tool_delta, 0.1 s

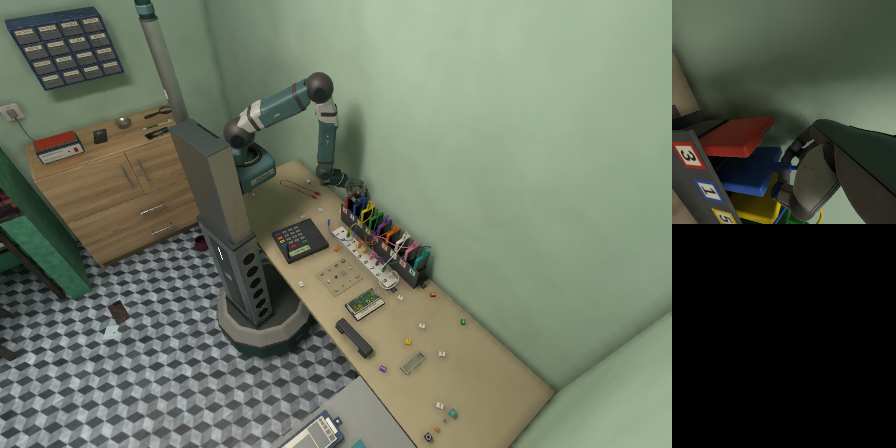R 132 1080 1162, 42 81 -41, 76 -6 65, 0, tips 16 37 105, 18 59 109, 6 45 63. Base. Camera 1249, 1 73 69, 100 -1 0

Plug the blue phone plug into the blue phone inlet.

R504499505500500499500t505523484i505476481m500500500 B500500500
